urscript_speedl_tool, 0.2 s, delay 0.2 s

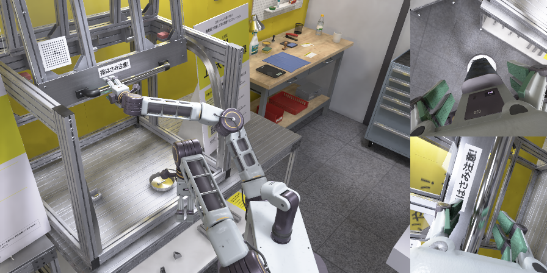R -374 824 1527, -56 14 82, 11 99 -9, 74. L -18 931 920, 0 100 0, -2 0 100, 112. Camera 1555, 3 57 82, 100 -5 0

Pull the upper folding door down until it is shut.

speedl(in_tool([-0.001, 0.001, 0.003, 0.00, 0.00, 0.00]), a=5) # right
rq_move(87) # right
speedl(in_tool([0.000, 0.000, 0.000, 0.00, 0.00, 0.00]), a=5) # left
rq_move(0) # left
